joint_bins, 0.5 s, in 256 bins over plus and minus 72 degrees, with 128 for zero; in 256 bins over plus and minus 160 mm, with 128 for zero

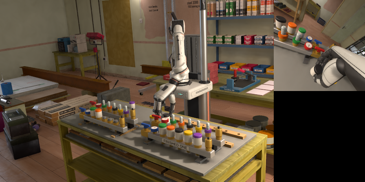R joints -40 31 98 -63 49 82, 625 334 98, 0 0 -100, 94 -34 0, 33, tips 21 38 176, 34 94 178, 9 91 177, -14 58 83, -30 58 75. Torso joints 535. Base. Camera 1916 1473 742, -66 -70 -27, -71 70 -8

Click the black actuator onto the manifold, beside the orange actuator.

141 117 123 140 133 98 33 129 133 126 127 126 127 128 126 128 127 130 127 127 129 126 128 128 128 128
